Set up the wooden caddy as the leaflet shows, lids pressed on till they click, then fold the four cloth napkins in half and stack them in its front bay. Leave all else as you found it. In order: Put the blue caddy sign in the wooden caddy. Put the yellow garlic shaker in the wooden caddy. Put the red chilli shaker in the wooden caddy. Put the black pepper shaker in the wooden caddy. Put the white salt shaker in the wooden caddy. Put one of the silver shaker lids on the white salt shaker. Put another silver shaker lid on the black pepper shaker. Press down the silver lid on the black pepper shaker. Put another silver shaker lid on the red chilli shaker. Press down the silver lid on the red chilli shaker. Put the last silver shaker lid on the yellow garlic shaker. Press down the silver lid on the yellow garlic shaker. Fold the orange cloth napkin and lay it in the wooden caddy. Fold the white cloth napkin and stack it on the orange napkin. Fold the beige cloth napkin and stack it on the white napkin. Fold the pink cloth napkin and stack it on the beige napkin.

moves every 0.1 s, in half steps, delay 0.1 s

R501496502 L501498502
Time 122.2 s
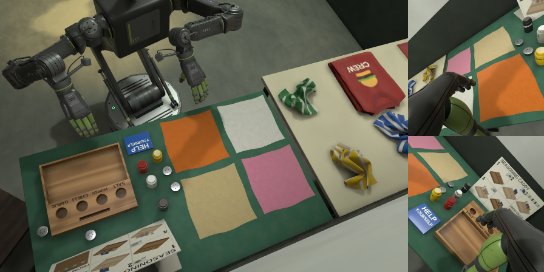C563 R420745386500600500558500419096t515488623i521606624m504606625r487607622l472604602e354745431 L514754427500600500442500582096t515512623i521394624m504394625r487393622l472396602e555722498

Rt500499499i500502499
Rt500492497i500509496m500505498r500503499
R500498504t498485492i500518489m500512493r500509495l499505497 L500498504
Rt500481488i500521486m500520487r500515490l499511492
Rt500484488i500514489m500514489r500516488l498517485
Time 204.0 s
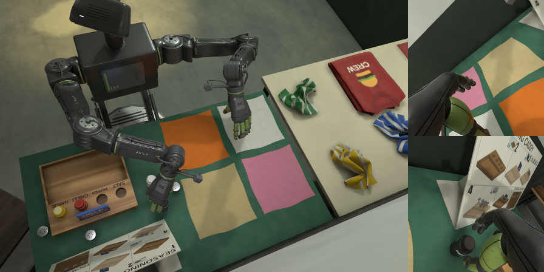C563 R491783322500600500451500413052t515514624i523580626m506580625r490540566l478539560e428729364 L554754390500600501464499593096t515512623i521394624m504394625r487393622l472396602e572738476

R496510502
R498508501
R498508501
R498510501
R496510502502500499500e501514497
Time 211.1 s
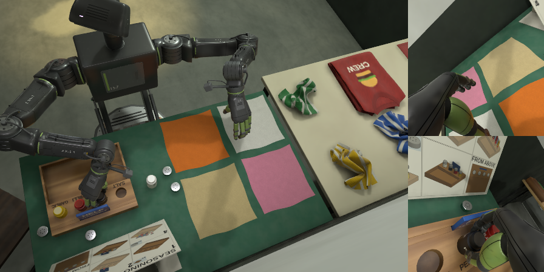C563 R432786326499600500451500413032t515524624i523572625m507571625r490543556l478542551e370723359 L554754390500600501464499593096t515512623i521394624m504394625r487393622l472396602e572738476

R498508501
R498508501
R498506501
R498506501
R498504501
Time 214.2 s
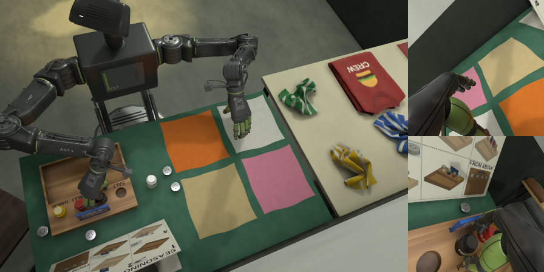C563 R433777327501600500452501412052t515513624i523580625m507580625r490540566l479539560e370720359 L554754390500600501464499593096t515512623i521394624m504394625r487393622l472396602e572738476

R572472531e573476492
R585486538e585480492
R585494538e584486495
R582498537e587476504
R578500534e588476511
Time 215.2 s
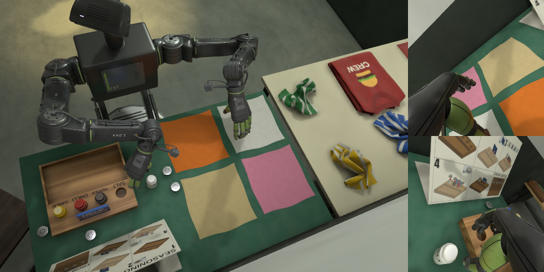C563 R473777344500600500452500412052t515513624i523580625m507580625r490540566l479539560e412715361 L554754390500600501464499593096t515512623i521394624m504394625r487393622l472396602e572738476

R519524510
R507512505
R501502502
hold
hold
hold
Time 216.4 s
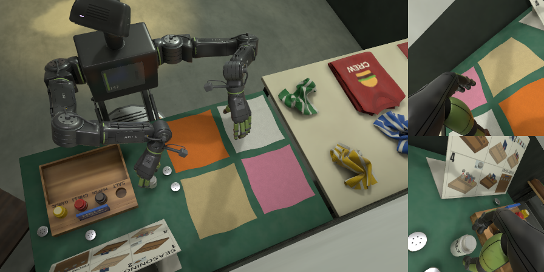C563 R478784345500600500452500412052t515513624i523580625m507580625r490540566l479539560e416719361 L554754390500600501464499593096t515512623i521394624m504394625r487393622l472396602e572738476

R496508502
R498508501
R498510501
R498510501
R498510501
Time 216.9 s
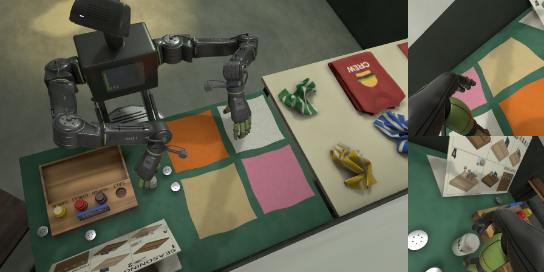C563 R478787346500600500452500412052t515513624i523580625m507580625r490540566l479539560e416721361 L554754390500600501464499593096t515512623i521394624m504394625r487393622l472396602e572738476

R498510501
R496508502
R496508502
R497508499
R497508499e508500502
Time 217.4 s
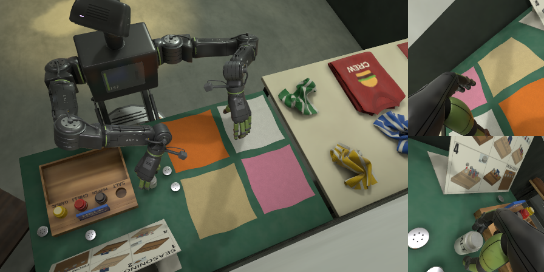C563 R478790346500600500452500412052t515513624i523580625m507580625r490540566l479539560e417723360 L554754390500600501464499593096t515512623i521394624m504394625r487393622l472396602e572738476

R498506501
hold
hold
Rt500503500i500498500m499498500
Rt500512500i500488500m499488500
Rt500512500m500488500
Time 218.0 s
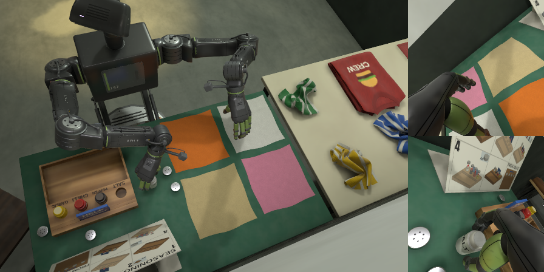C563 R478791346500600500452500412044t515517624i523577626m506576625r490540566l479539560e417722360 L554754390500600501464499593096t515512623i521394624m504394625r487393622l472396602e572738476

Rt500502500i500499500m500499500
Rt501509498i500498499m500499499r500500499l500500498
Rt502522494i499491498m500492497r500500497
Rt503531490i499485496m500486495l500500497
Ri498484496r500500497
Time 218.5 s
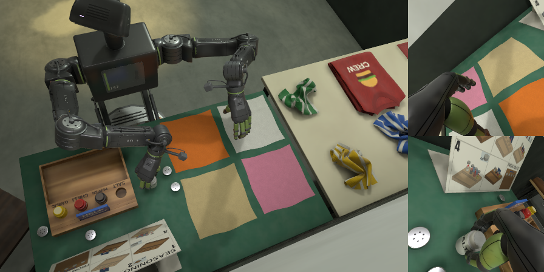C563 R478791346500600500452500412032t515525624i524573625m506572625r490540563l479539557e417722360 L554754390500600501464499593096t515512623i521394624m504394625r487393622l472396602e572738476

Rt503530489i498481495m499483494r500500497l501501497
Rr500500497
Rr500500497l501501498
Rt503530490i498483496m500485495r500500497l500500498
Rt503528490r500501497l500500498
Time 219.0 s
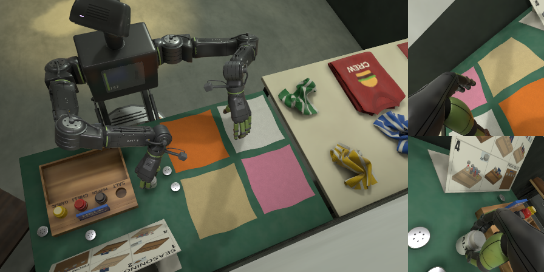C563 R478791346500600500452500412032t515525624i524572625m506571625r491540559l479540554e417722360 L554754390500600501464499593096t515512623i521394624m504394625r487393622l472396602e572738476

Rt502526492i498485497m500487496l500500498
R498486501t502524492i498486496m499488496l500501498
R498468501t502523493r499501499
R497452499500502500500t502522494i498487497m500489497
R496442500r499502499
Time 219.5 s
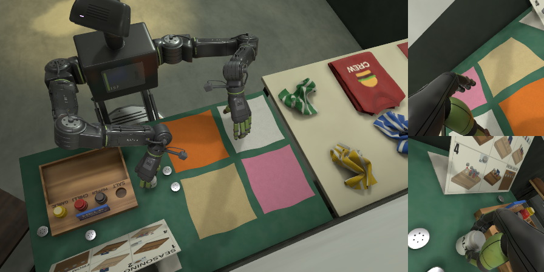C563 R478787345500600500452500413032t515524624i524572625m506571625r490541557l479541551e416720361 L554754390500600501464499593096t515512623i521394624m504394625r487393622l472396602e572738476

R494446501l500501500
R490456499i499488497
R471470489
R447478479e451482495
R432486471
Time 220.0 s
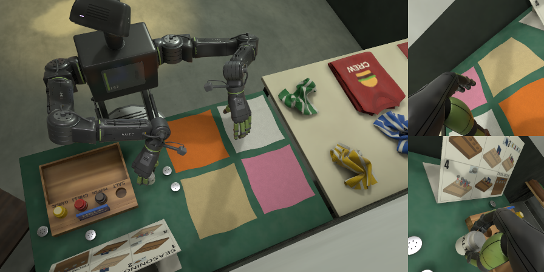C563 R474776344500600500451500413032t515524624i524571625m506571625r490543556l478542551e409714361 L554754390500600500464499593096t515512623i521394624m504394625r487393622l472396602e572738476

R426490470
R421496468
R420502471
R435506477e442500498
R453508485
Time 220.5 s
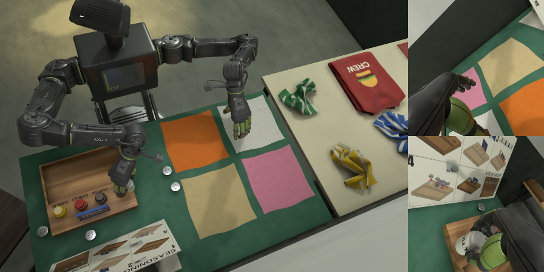C563 R452775334501600500451500413032t515524624i524571625m506571625r490543556l478542551e389714359 L554754390500600501464499593096t515512623i521394624m504394625r487393622l472396602e572738476

R475514491
R489524497
R496520500
hold
hold
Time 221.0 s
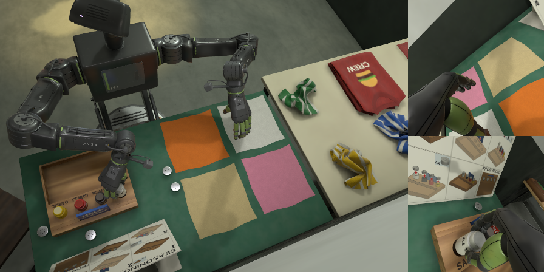C563 R449780333500600500451500413032t515524624i524571625m506571625r490543556l478542551e386716358 L554754390500600501464499593096t515512623i521394624m504394625r487393622l472396602e572738476

hold
R498498501t503523493m499489496
R498500501
R496504502
R496506502t503525492i498487497m500488496
R496506502t503526492i498486497
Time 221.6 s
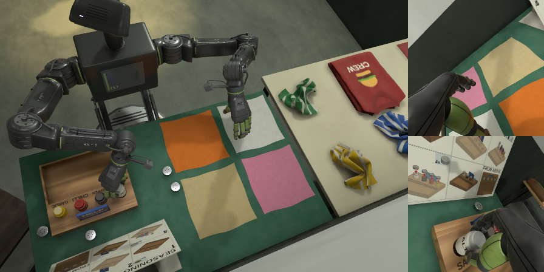C563 R449781333500600500451500413032t516524624i524572625m506570625r490543556l478542551e386717358 L554754390500600501464499593096t515512623i521394624m504394625r487393622l472396602e572738476

R499504503
R498502501
R498502501t502525492
R496504502
R496504502
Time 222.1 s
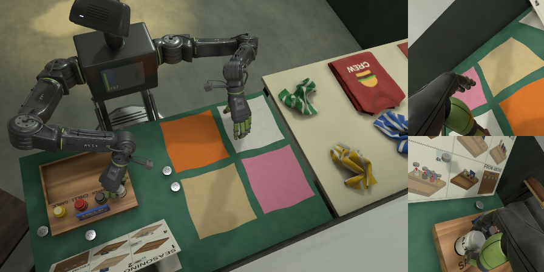C563 R449782333500600500451500413032t516524624i523572626m506570625r490543556l478542551e387717357 L554754390500600501464499593096t515512623i521394624m504394625r487393622l472396602e572738476

R498506501t502524493i499487497m500489496
R498506501
R498508501
R498508501t501523494
R496510502
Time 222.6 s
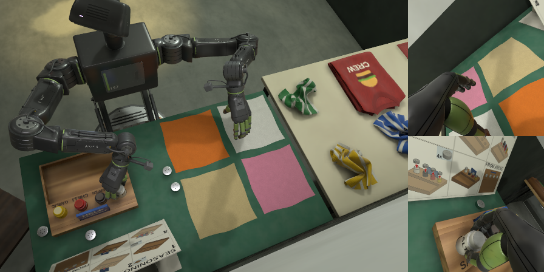C563 R449785333500600500451500413032t516524624i524572626m506571625r490543556l478542551e387719357 L554754390500600501464499593096t515512623i521394624m504394625r487393622l472396602e572738476

R496510502i498488497m500490497
R498508501t502522494
R497506499
R497506499
R496506502
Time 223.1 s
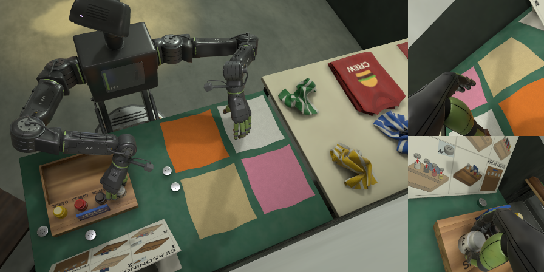C563 R449788333500600500451500413032t515523624i524571625m506571625r490543556l478542551e387720356 L554754390500600501464499593096t515512623i521394624m504394625r487393622l472396602e572738476

R496504502
R498504501
R498506501
R498498501
hold
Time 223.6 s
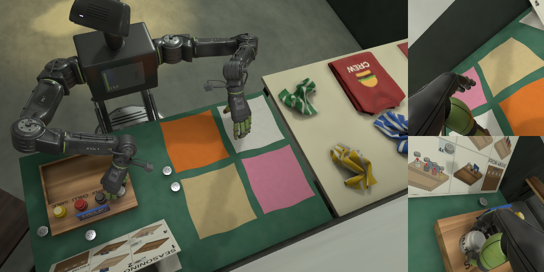C563 R449788333500600500451500413032t515524624i524571625m506571625r490543556l478542551e387721356 L554754390500600500464500593096t515512623i521394624m504394625r487393622l472396602e572738476

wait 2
R496498502
hold
Rt502517496i499491498m500492498
Rt501506499i500497499m500497499
Rt500499500i500501500m500501500
Rt500497500i500503500m500503500
Rt500495500i500505500m500505500
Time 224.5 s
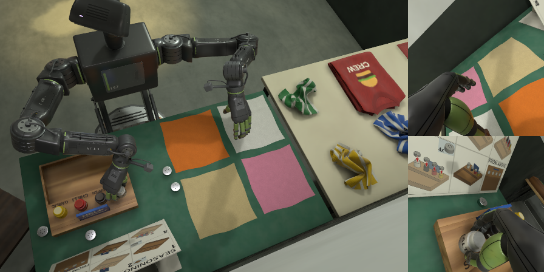C563 R449788333500600500451500413038t515521624i524574625m506573625r490543556l478542551e387721356 L554754390500600501464499593096t515512623i521394624m504394625r487393622l472396602e572738476

Rt500491500i500508500m500509500r500500503l501498503
Rt500493500i500505500m500506500r500499504l500499503
Rt500497500i500502500r500498507l500499504
Rl500499502
Rm500499500r500501503l500500502
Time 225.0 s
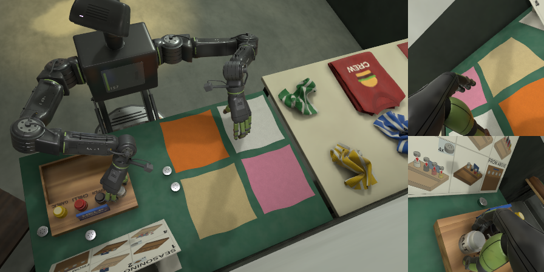C563 R449788333500600500451500413051t515514625i524580625m506580625r490541563l478540555e387721356 L554754390500600501464499593096t515512623i521394624m504394625r487393622l472396602e572738476

Rr500500502l501498503
Rr500500502
Rl501499503
R498496501r500499501
R498478501
R498460501t500499500i500501500m500501500
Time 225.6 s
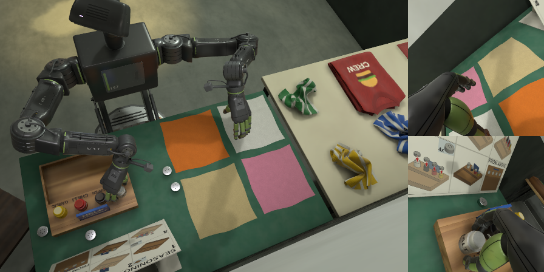C563 R449788333500600500451500413050t515514625i524580625m506579625r490540566l479539559e387720357 L554754390500600501464499593096t515512623i521394624m504394625r487393622l472396602e572738476

R498450501501500502500
R505450504
R528462517
R551478531e553484505
R569490542e572488506
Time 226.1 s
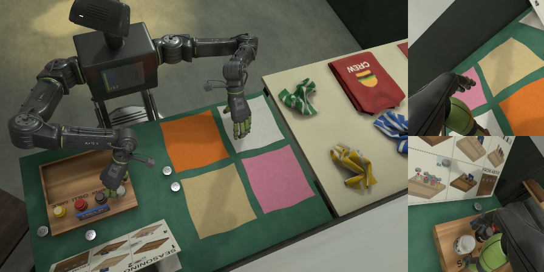C563 R455776337499600501451500413052t515513625i524581625m506580625r490540566l479539560e393715358 L554754390500600501464499593096t515512623i521394624m504394625r487393622l472396602e572738476

R575494545e581482515
R574502546e581478522
R570508544499500498500e578490521
R567514543
R566520541
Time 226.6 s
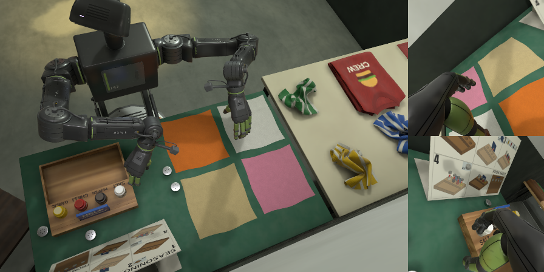C563 R474777348499600500451500413052t515513625i524581625m506580625r490540566l479539560e414712363 L554754390500600501464499593096t515512623i521394624m504394625r487393622l472396602e572738476

R562524539
R559530536e563544511
R548536528e548564501
R537542521e537570498
R527540515e530562500
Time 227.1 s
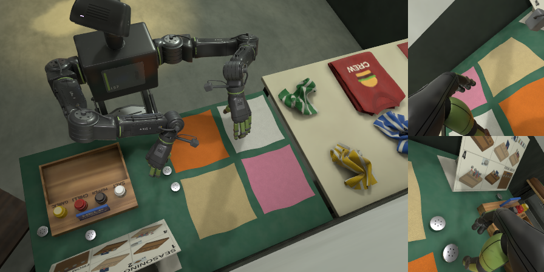C563 R491787358499600501451500413052t515513625i524581625m506580625r490540566l479539560e430726365 L554754390500600501464499593096t515512623i521394624m504394625r487393622l472396602e572738476

R515532510e522544502
R506518506
hold
R498498501
hold
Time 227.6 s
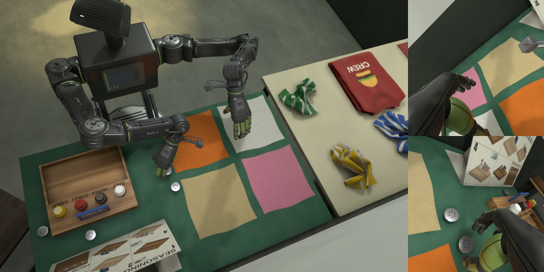C563 R493792359500600501451500413052t515513625i524581625m506580625r490540566l479539560e432731365 L554754390500600501464499593096t515512623i521394624m504394625r487393622l472396602e572738476

Rt500502500i500499500m500499500
R497502499t500501500
R497506499497498499500e501516497
R497508499e501520497
R496510502e502516499
R496510502e502514499
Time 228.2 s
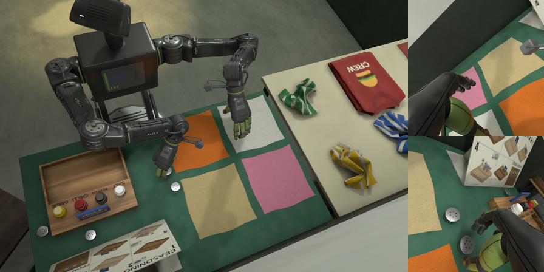C563 R493794358500600499452499412050t515514625i524580625m506579625r490540566l479539560e432735365 L554754390500600501464499593096t515512623i521394624m504394625r487393622l472396602e572738476

R498508501e502514499
R498508501
R498510501
R496510502
R496510502
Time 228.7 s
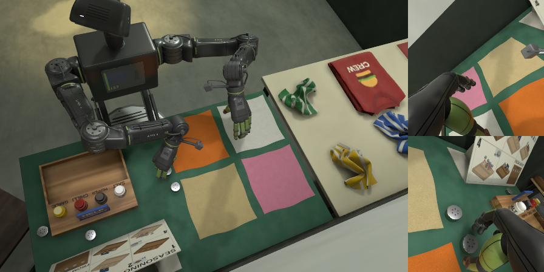C563 R493797359500600499452499412050t515514625i524580625m506579625r490540566l479539560e432737364 L554754390500600501464499593096t515512623i521394624m504394625r487393622l472396602e572738476

R497508499
R497508499
R498508501
R498508501e503514501
Re500512500
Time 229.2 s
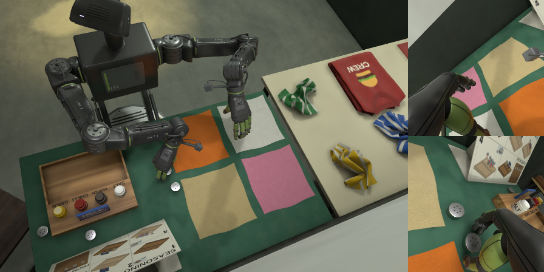C563 R493800358500600499452499412050t515514625i524580625m506579625r490540566l479539560e432740364 L554754390500600501464499593096t515512623i521394624m504394625r487393622l472396602e572738476

hold
hold
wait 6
R498496501t500506500i500494500m500494500
Rt500512500i500488500m500488500
Rt500512500i500488500m500488500
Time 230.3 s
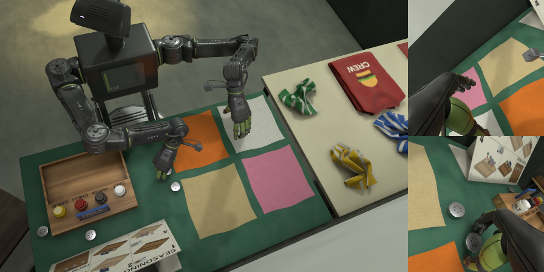C563 R493800358500600499452499413035t515522625i524572626m506571626r490540566l479539560e432740364 L554754390500600501464499593096t515512623i521394624m504394625r487393622l472396602e572738476

Rt500503499i500498499m500498499
Rt501514496i499494498m500495497r500500498l500500498
Rt503528491i498488497m499489495r500500497l501500497
Rt503535487i498483495m499484494r500500497
Rt503532488r500500497l501501497
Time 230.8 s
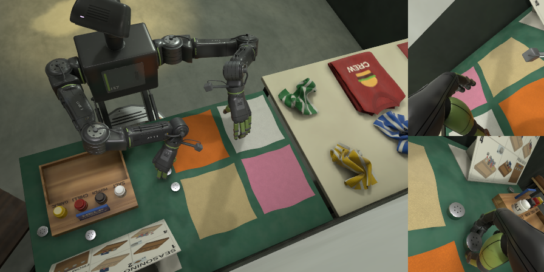C563 R493800358500600499452499413030t515525624i524571625m506570624r490540563l479539557e432740364 L554754390500600501464499593096t515512623i521394624m504394625r487393622l472396602e572738476

Rt503533488i497481495m500482494r500500497
Rr500500497l500500498
Rr500501497l500500498
hold
Rt503531489i498483495m500485494r500501497l500501498
Rt503530489i498484495
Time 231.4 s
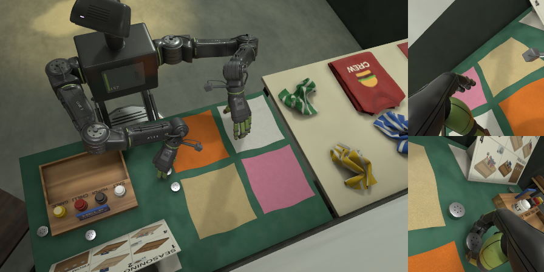C563 R493800358500600499452499413030t515524624i524570625m506569625r490541557l478540552e432740364 L554754390500600501464499593096t515512623i521394624m504394625r487393622l472396602e572738476

Rt502529490m500486495r500501498l500501498
Rt502528491i498485496l500501499
Rr500501499l500501499
hold
Rm500487495r499502499
R496494502t502527491i498486496
R496480502
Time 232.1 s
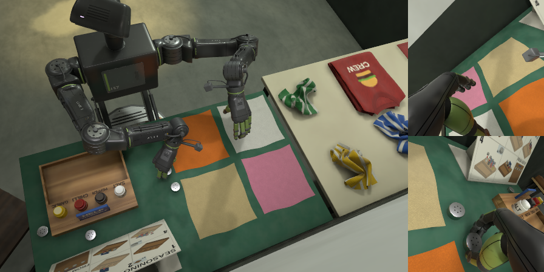C563 R493799358500600499452499413030t515524624i524570625m506569625r490543556l478542551e432740364 L554754390500600501464499593096t515512623i521394624m504394625r487393622l472396602e572738476

R498464501
R498448501
R497438499
R495438498
R488444495e491466500
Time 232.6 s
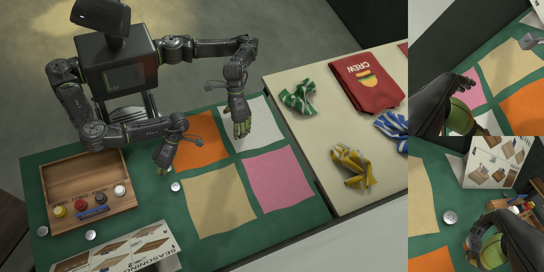C563 R493786358500600499452499412030t515524624i524570625m506569625r490543556l478542551e431733364 L554754390500600501464499593096t515512623i521394624m504394625r487393622l472396602e572738476

R472448486e474458494
R454454475e456446490
R437462464e441432492
R426466457502500499500t503528491i497485496e429426496
R424476457e429434500
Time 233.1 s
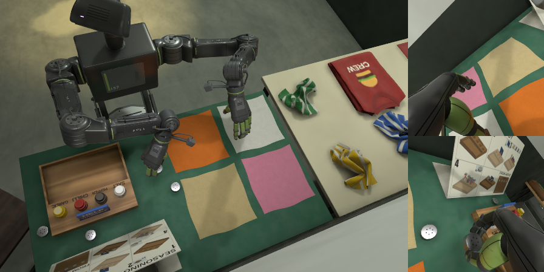C563 R480775350500600500452500412030t515524624i524570625m506569625r490543556l478542551e417717362 L554754390500600501464499593096t515512623i521394624m504394625r487393622l472396602e572738476

R428486460e435458497
R422494458e429482491
R419500458 L498500501
R418502459501502502500
R421502461
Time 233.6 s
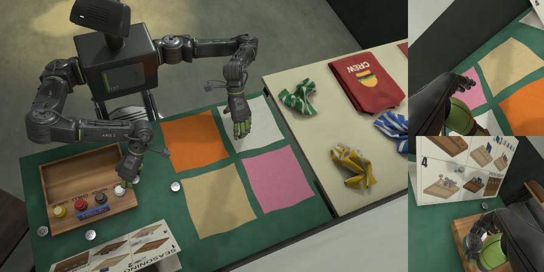C563 R459774338500600500451500413030t515524624i524570625m506569625r490543556l478542551e396712360 L554754390500600501464499593096t515512623i521394624m504394625r487393622l472396602e572738476

R438504470
R460506481
R479512491
R492518498
R497512499
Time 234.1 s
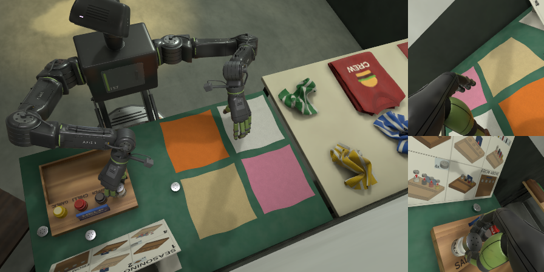C563 R449778333500600500451500413030t515524624i524570625m506569625r490543556l478542551e387715359 L554754390500600501464499593096t515512623i521394624m504394625r487393622l472396602e572738476

R498504501
hold
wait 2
R496500502
R496502502
R496504502e501496502
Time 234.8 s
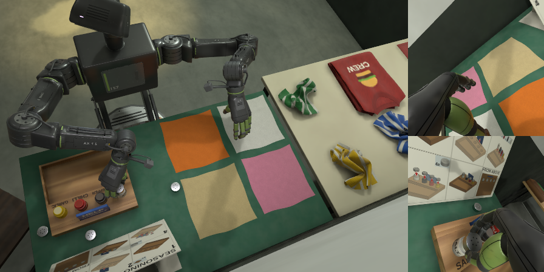C563 R449778333500600500451500413030t515524624i524570625m506569625r490543556l478542551e387715358 L554754390500600501464499593096t515512623i521394624m504394625r487393622l472396602e572738476

R496504502
R498504501
R498504501
R496504502
R496502502
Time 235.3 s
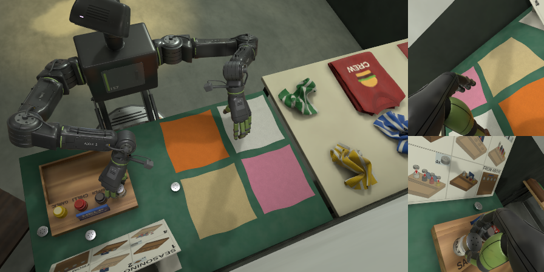C563 R449780333500600500451500413030t515524624i524570625m506569625r490543556l478542551e387715359 L554754390500600501464499593096t515512623i521394624m504394625r487393622l472396602e572738476

R498502501
R498502501
R498502501
R496502502
R496504502
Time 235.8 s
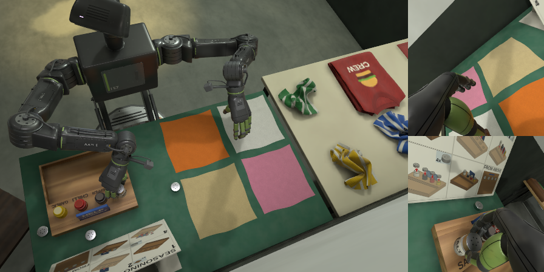C563 R449781333500600500451500413030t515524624i524570625m506569625r490543556l478542551e387716358 L554754390500600501464499593096t515512623i521394624m504394625r487393622l472396602e572738476

hold
R498502501
R498502501t501528491i498485496
R498504501
hold
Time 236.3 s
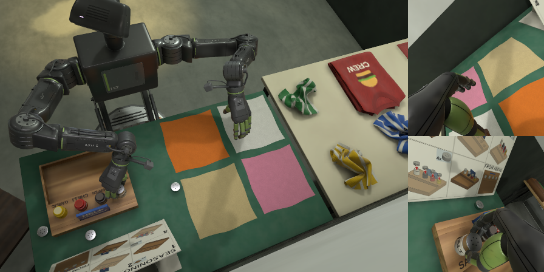C563 R449782333500600500451500413030t515524624i524570625m506569625r490543556l478542551e387717358 L554754390500600501464499593096t515512623i521394624m504394625r487393622l472396602e572738476

R498504501
hold
R498498501
hold
hold
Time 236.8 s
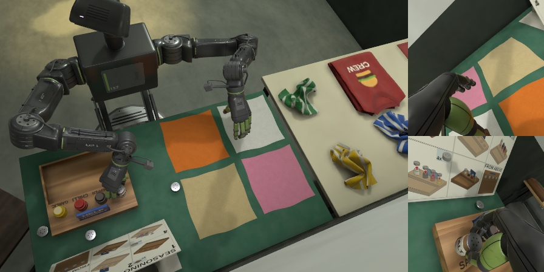C563 R449782333500600500451500413030t514524624i524570625m506569625r490543556l478542551e387717358 L554754390500600501464499593096t515512623i521394624m504394625r487393622l472396602e572738476

hold
hold
hold
hold
R496504500t504528491
R496508502
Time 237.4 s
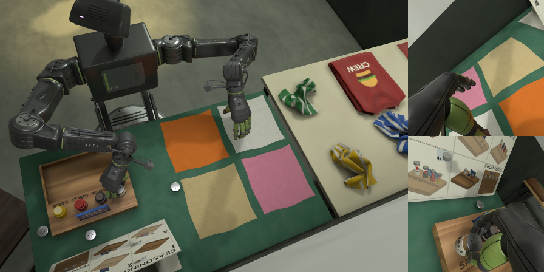C563 R449782333500600500451500413030t515524624i524569625m506569625r490543556l478542551e387717358 L554754390500600500464499593096t515512623i521394624m504394625r487393622l472396602e572738476

R496514502
R498518501
R496518502
R496520502t503529490m499486495
R498520501
